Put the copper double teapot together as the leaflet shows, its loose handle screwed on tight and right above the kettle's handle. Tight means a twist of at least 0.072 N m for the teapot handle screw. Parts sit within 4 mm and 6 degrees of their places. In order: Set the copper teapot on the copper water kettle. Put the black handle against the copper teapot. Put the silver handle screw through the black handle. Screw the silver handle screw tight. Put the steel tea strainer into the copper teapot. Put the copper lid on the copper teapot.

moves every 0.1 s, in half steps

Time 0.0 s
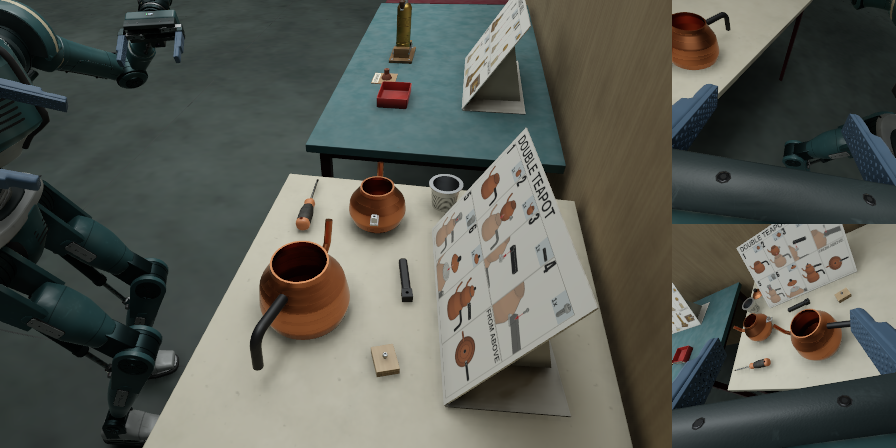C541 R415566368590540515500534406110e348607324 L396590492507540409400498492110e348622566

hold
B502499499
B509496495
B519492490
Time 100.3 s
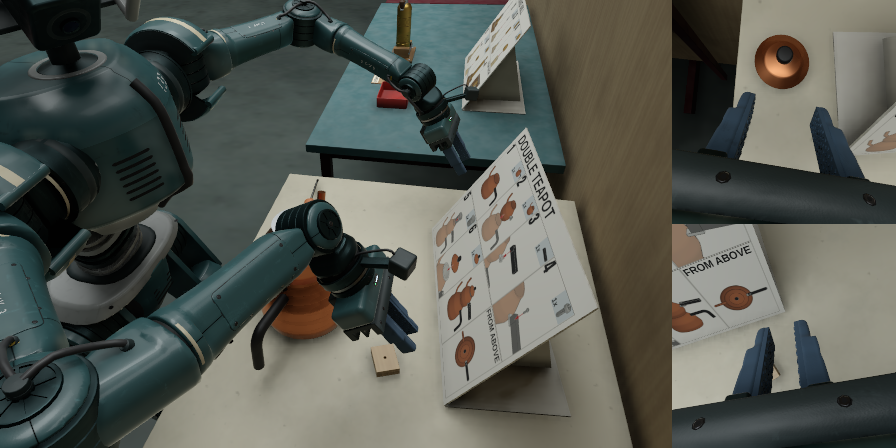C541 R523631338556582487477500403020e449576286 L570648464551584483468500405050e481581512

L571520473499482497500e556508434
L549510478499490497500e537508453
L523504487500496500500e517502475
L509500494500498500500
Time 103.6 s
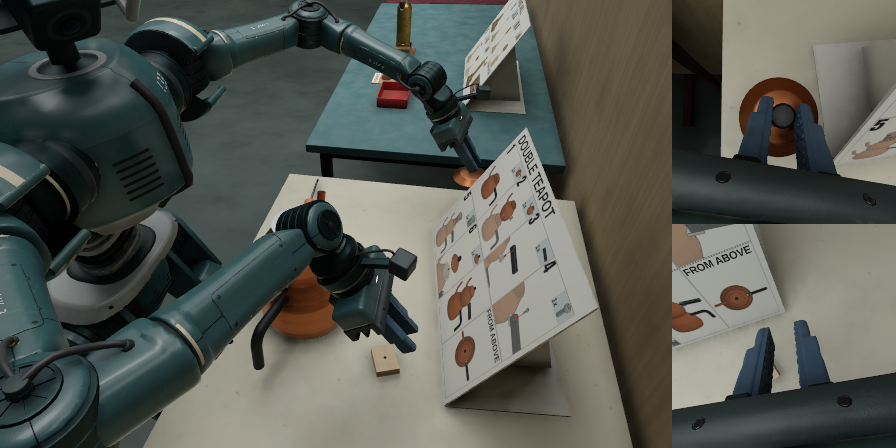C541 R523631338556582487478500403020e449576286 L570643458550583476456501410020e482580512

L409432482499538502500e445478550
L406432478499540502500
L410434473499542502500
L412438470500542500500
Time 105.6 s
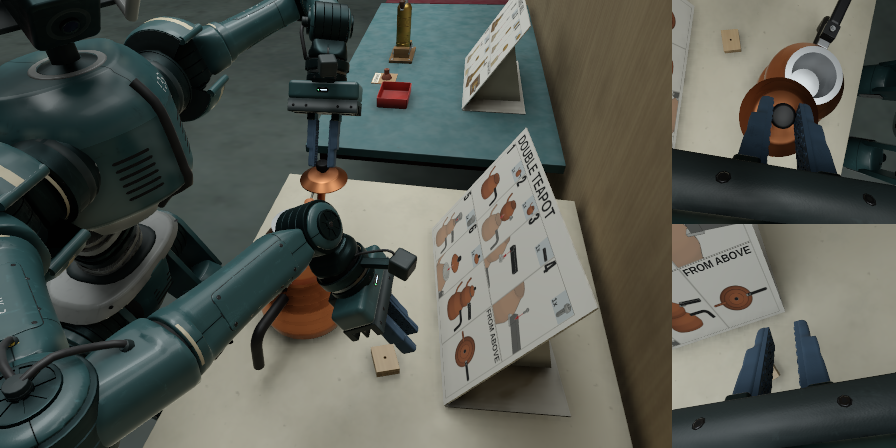C541 R523631338556582487477500403020e449576286 L492604403488584447402500521020e485565506

L498524496
hold
hold
hold
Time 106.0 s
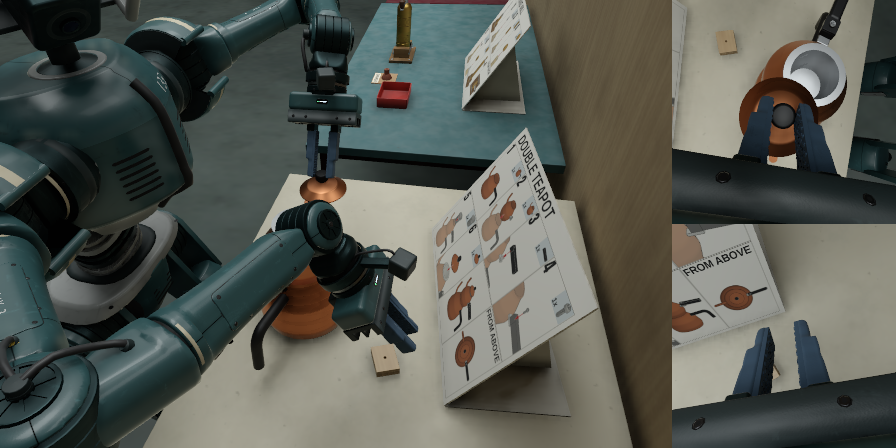C541 R523631338556582487478500403020e449576286 L491607403488584446403500523020e485566506

L489500488
L475502473
L462502460
L458502455
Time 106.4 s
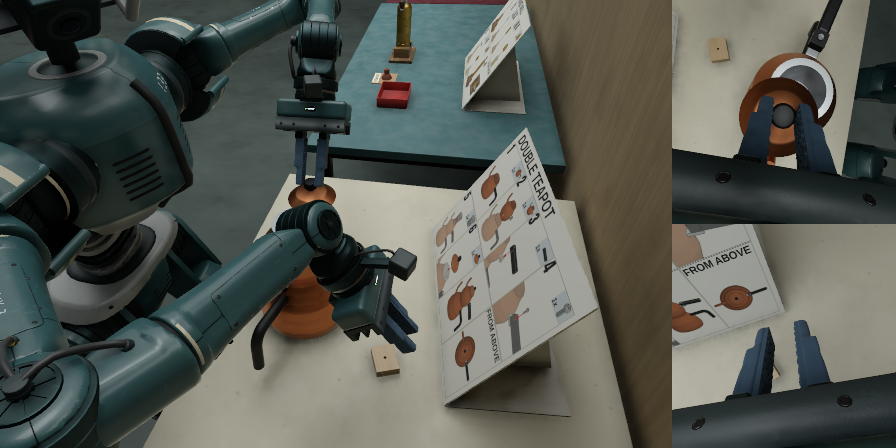C541 R523631338556582487477500403020e449576286 L486608397488584447403500523020e488565502

L459504458
L464506464
L478510478
L490516491
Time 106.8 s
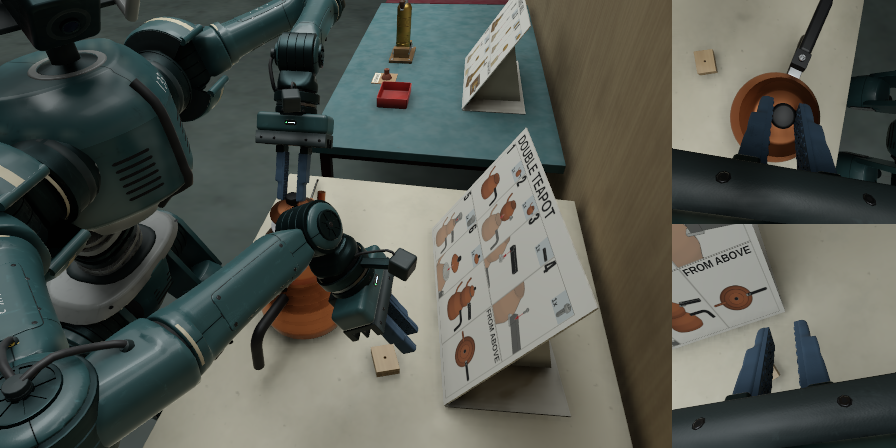C541 R523631338556582487477500403020e449576286 L480609390488584447403501523020e492562495

L497520498
L500520500
L500518500
L500516500
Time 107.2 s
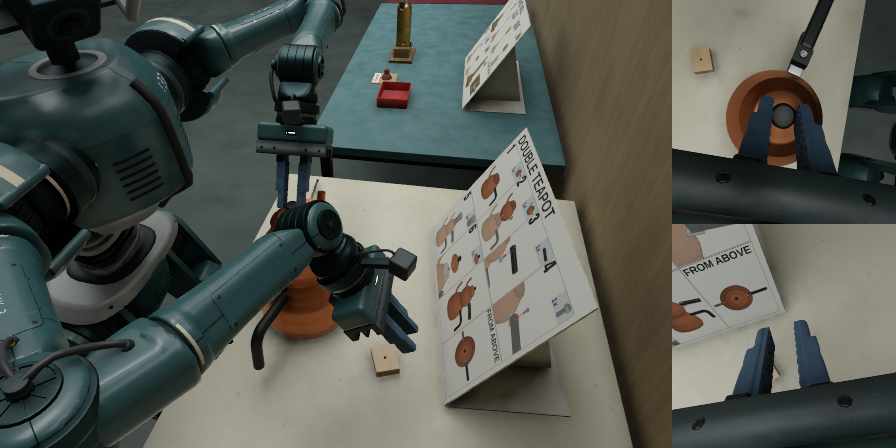C541 R523631338556582487478500403020e449576286 L479613390488584447403500523020e493564494

L500510500
hold
hold
L500500500500500500518
hold
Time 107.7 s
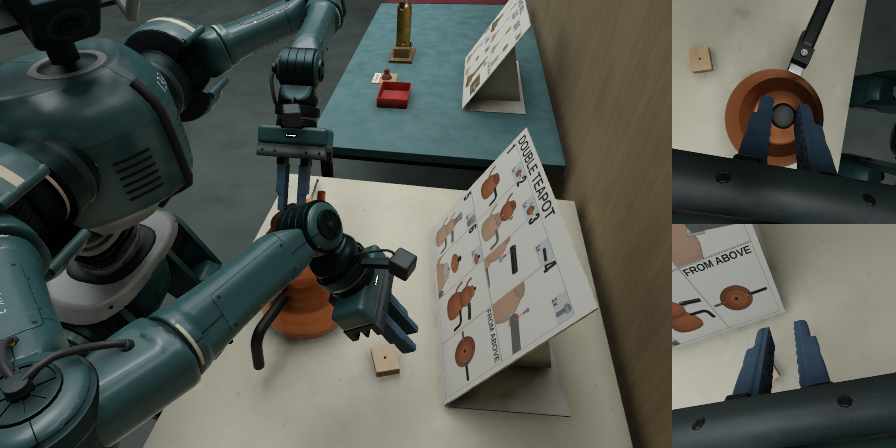C541 R523631338556582487478500403020e449576286 L479614390488584447403500523022e493565494

hold
hold
hold
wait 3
L500480500e496484499
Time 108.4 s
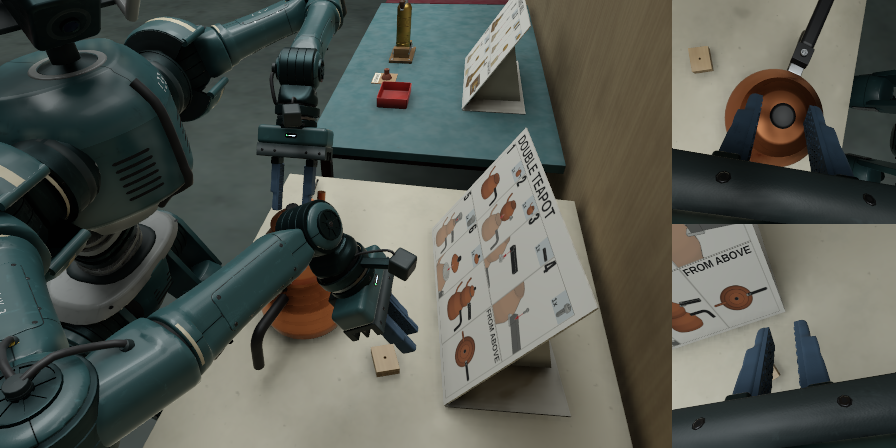C541 R523631338556582487477500403020e449576286 L479614390488584447403500523038e493565494

L502456501
L508436503500496500500
L522432507500492500500
L555452515500482500500
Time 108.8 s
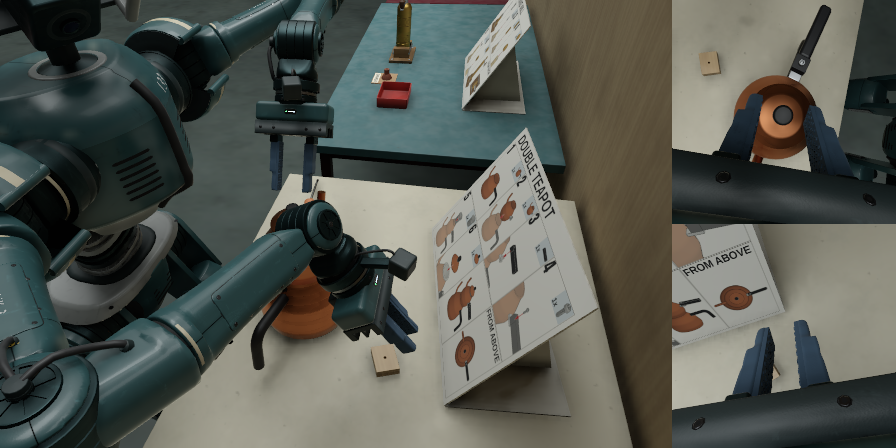C541 R523631338556582487478500403020e449576286 L481603391489584446402501520038e491560496

L590478524499472502500
L607502531499466502500e484510530
L607516534497464501500e485510526
L602524531498462499500
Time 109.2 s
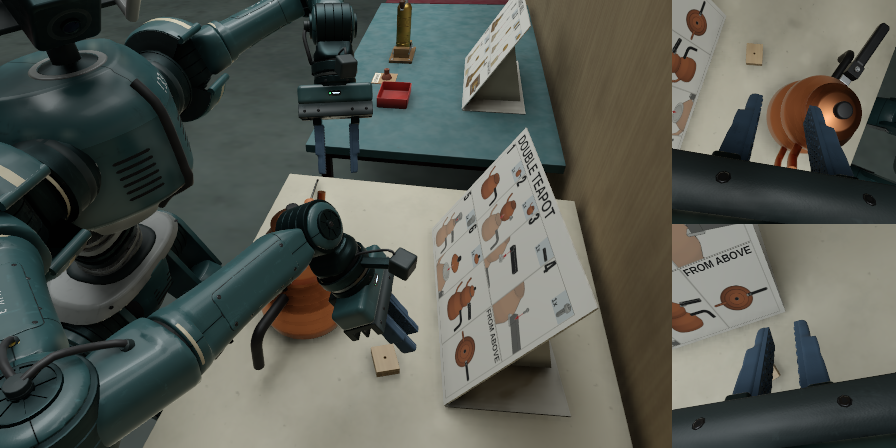C541 R523631338556582487478500403020e449576286 L499601396499583445400500501038e488561501

L601528529498460499500
L602532531498460499500
L603534533498462499500
L595534531500466500500
